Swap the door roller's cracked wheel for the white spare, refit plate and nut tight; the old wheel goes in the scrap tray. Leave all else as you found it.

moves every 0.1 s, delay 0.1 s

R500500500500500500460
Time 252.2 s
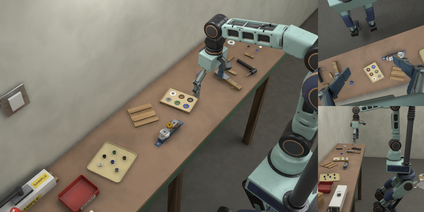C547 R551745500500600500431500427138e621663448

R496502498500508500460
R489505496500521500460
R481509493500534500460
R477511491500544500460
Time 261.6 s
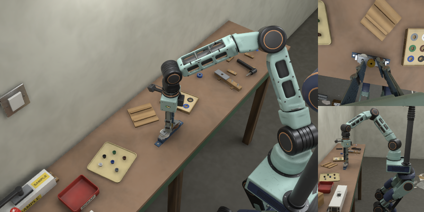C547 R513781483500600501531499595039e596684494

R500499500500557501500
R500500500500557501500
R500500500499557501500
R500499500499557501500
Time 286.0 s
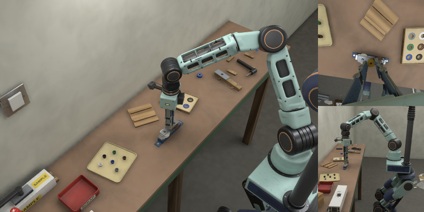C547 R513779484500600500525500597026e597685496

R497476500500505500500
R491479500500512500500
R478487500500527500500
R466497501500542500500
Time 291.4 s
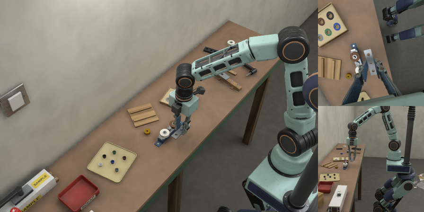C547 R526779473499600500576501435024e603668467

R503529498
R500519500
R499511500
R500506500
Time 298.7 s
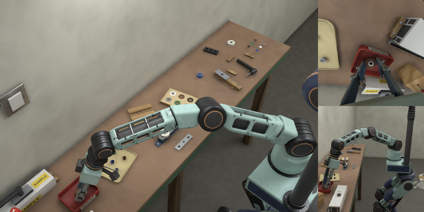C547 R432791411462592494500493400039e543717440

R500502500500499500510
R500502500500499500509
hold
hold
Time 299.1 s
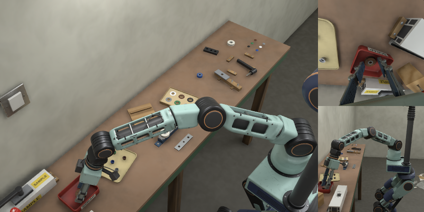C547 R432791411462592493501493400048e543717440

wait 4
R501500499
hold
R500500499
hold
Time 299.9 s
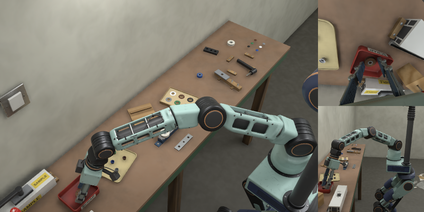C547 R432791411462592493501493400048e543717440

hold
hold
R500486500
R500470500
R500457500
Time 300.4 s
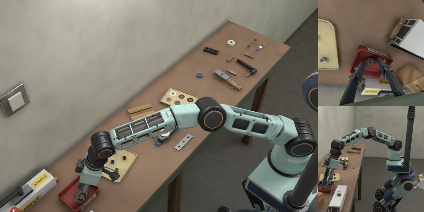C547 R432789410462592493501493400048e543716440

R500453500
R501460499
R501473499
R500488500
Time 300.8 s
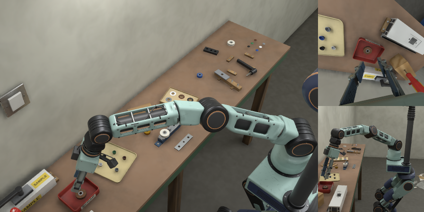C547 R432772411461592493501493400048e544715437

hold
R499500500
hold
R500500500
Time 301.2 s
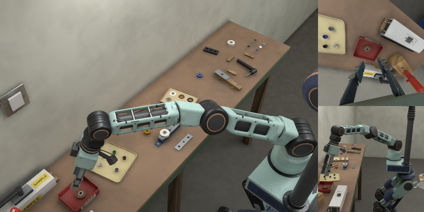C547 R432767410462592493501493400048e544716436

hold
hold
hold
hold
B500498501
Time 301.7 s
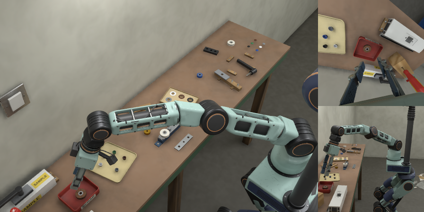C547 R432767410462592493501493400048e544716436

B501494501
B501489500
B502483500
B502478500
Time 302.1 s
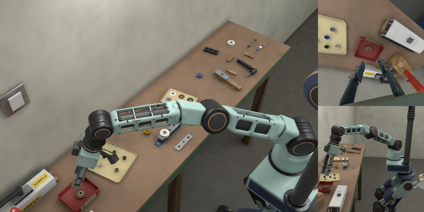C547 R434767412462592493501493400048e545716438

B503473500
B503470500
B504467500
B504465500
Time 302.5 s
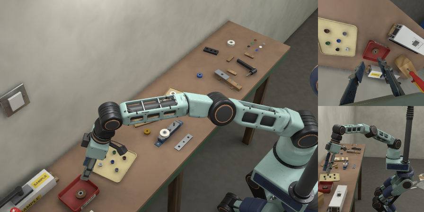C547 R441767421462592493501493400048e552716447

B504465500
B504465500
B503467500
B503470500
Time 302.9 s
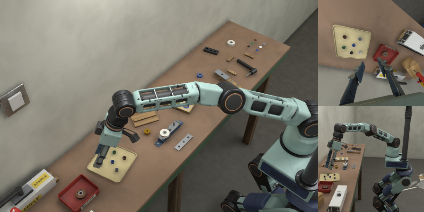C547 R450767433462592493501493400048e561716459

B503473500
B503477500
B502482500
B501488500
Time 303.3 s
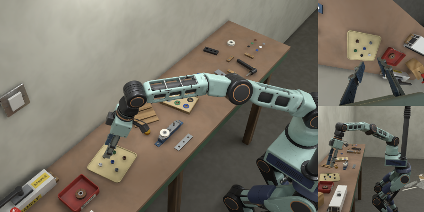C547 R458767443462592493501493400048e569716469

B500494500
hold
hold
hold
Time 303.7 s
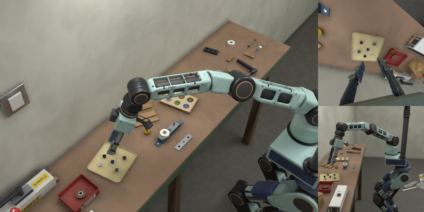C547 R460767446462592493501493400048e571716471

hold
R508500512500500499500
R518500525
R528499537500499498500
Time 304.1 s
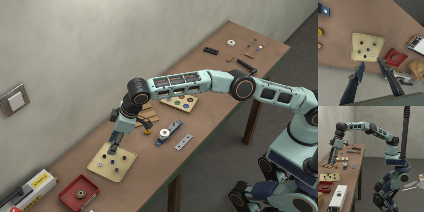C547 R461768447462592494501494400048e572713473

R533500542501499497500
R534501545501499497500
R534501544500499497500
R535501545501499496500
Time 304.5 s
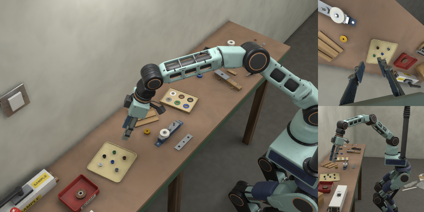C547 R472767463464593494502495400048e584695488

R534500544501499496500
R534500544501499496500
R534501544500499496500
R534501545501499496500
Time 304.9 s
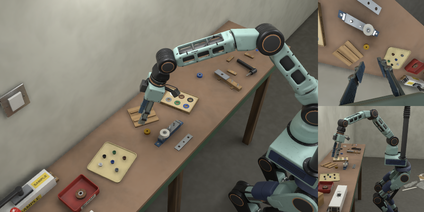C547 R488767485468595495504496400048e596685499

R534500545501499497500
R534500544501499497500e524491518
R534500545501499496500e522493517
R533501544500499496500
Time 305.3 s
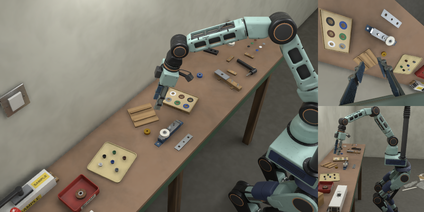C547 R503767505472596495505497400048e608679506

R533500544500499497500
R535501546501499497500
R534500544501499496500
R533500544501499496500
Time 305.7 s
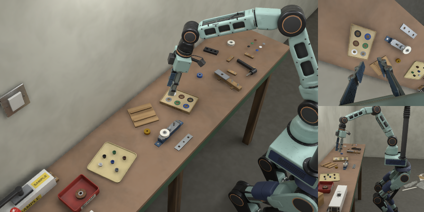C547 R515768522476597495506497400048e617676512

R534501544501499497500
R535501545501499497500
R533500544501499497500
R533500544501499497500
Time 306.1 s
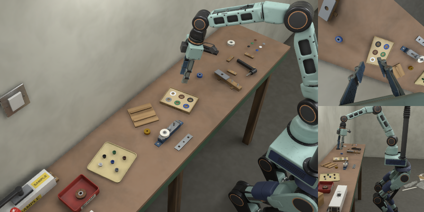C547 R530768542480598496508498400048e624675516

R534500545501499497500
R534501544501499497500
R534501545501499497500
R534500545501500496500
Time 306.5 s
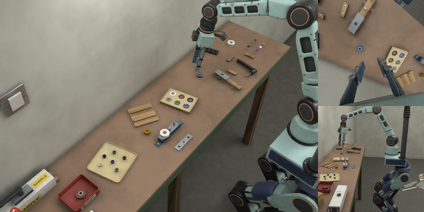C547 R544768562484599497510499400048e629676521

R534500544501500496500
R534501545501499497500
R534501544501499497500e509512521
R534500545501499497500
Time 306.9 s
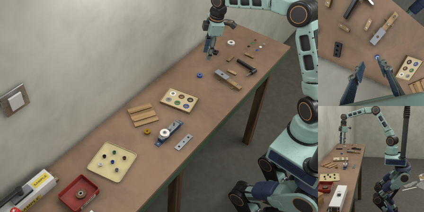C547 R559768582489599498511499401048e632680528

R533500544501499497500
R534501544501499497500
R533501544501499497500
R533500545501499497500
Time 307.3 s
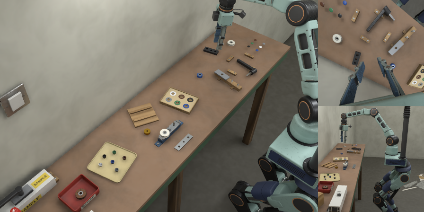C547 R575768604493600499513499401048e635686538

R533501544501499497500
R534502544501499497500
R532505542501499497500
R528517538
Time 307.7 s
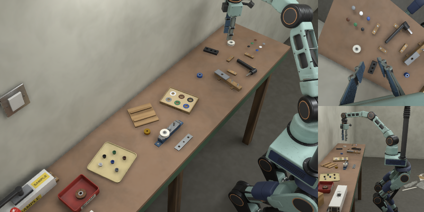C547 R589768624497600499514499401048e636697549

R522529530501499498500
R513531518
R505525507
R501513501
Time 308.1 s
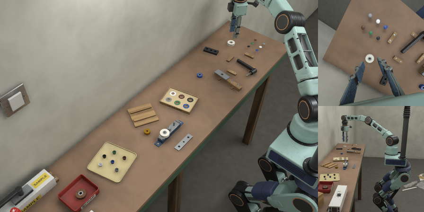C547 R599779637500600499516499401048e635710557

hold
R499500500
hold
hold
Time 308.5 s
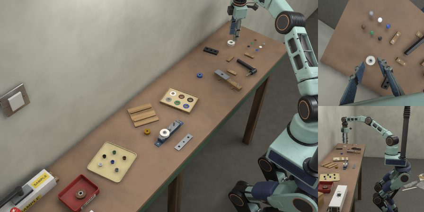C547 R599782638500600500516500401048e636710557

hold
hold
R499500501
hold
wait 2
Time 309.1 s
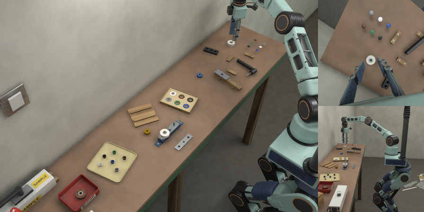C547 R599782638500600500516500401048e635711558

R500500500500513500510
R499501500500527500500
R499501500501538500500
R499501500501545501500
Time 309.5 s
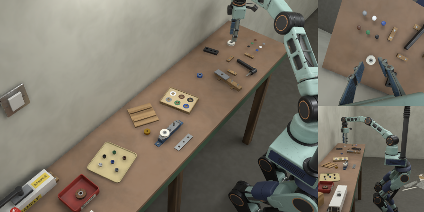C547 R599782638500600500502500400053e635711557

R499501500501548501500
R498502501501549501500
R498502501501548501500
R499504500500545501500
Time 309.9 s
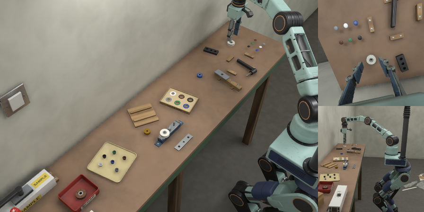C547 R598783638500600501432501427058e633709556

R499512500500530501500
R500520501500515500500
R500521500500505500500
R500518500
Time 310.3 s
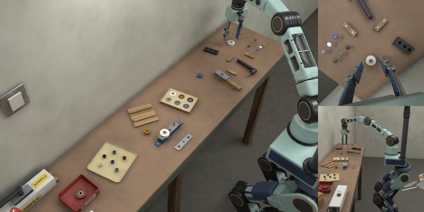C547 R598788638500600501406500466058e631710556

R501511500
hold
hold
hold
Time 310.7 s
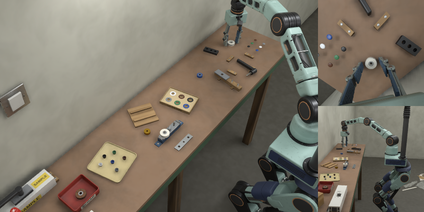C547 R598793638500600501406500467058e631711556

R500500500500500500460
R500500500500500500460
R500500500500500500460
R500500500500500500460
R500500500500500500461
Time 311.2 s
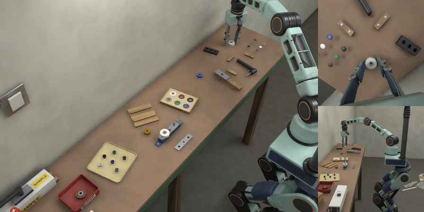C547 R598793638500600501406500467044e631711556

hold
hold
hold
R500486500
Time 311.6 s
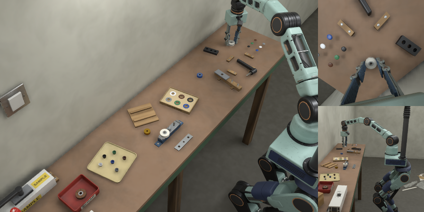C547 R598793638499600501406500467039e631711556

R499470499
R496457494500498500500
R492453487500495500500
R486459475500490500500e503471482
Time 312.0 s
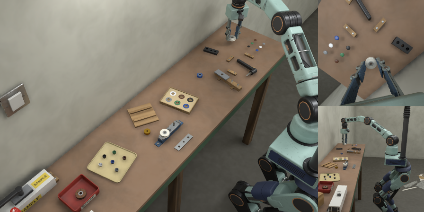C547 R597782637499600502406500466039e631708555

R480472464499485500500
R476485457499482499500
R473494453499481499500
R473499452499480500500
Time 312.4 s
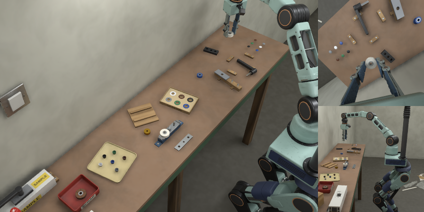C547 R591769625499600502413500451039e632693544

R473499453499480500500
R473500453499481500500
R473500453499481500500
R474500453499481500500
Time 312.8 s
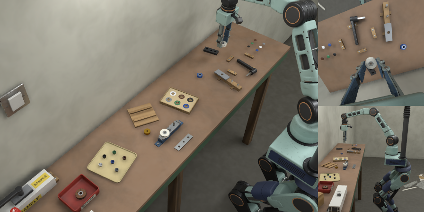C547 R578768601500600501435501424039e631682532

R473499452499480500500
R472500452499480500500
R473500454499481500500
R473500453499481500500
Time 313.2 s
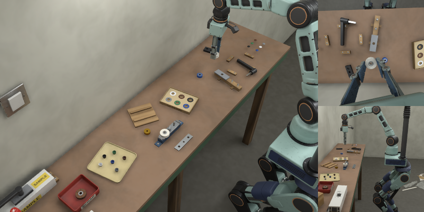C547 R567768580500600501460501408039e631677523

R473499453499480500500
R473500453499480500500e497496490
R473500453499481501500e496497491
R473500452499480501500e493498491
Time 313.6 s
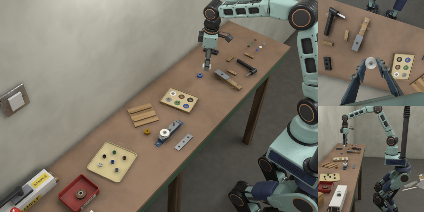C547 R555768559500600500489500401039e629674516

R472500452500480500500e491499492
R473500453500481500500
R473500452499481500500
R473500453499480500500
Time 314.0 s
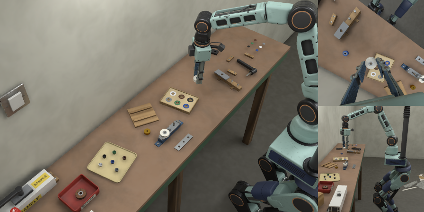C547 R544768538499600500519500402039e625673512

R472500453499480501500
R473500452500481501500
R473500453500481501500
R473500453499480500500
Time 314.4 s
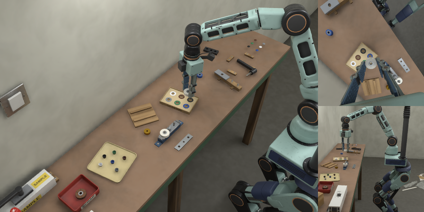C547 R532768517499600500547500412039e618675510

R473501453499480500500
R474505455500482501500
R478510461500484501500
R487517477500490501500
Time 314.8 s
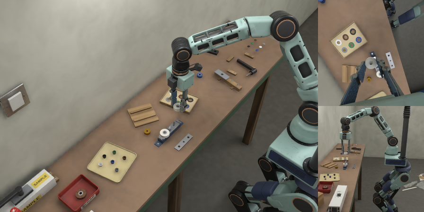C547 R522769498500600499569499427039e607680507

R495521492
R500514500
hold
hold
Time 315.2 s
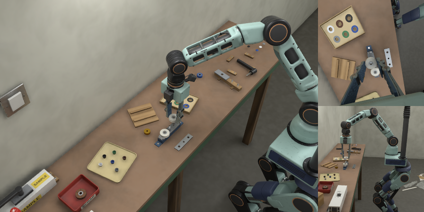C547 R518776489499600499577500436039e602683507

hold
R500503500
R500507500
R501509499
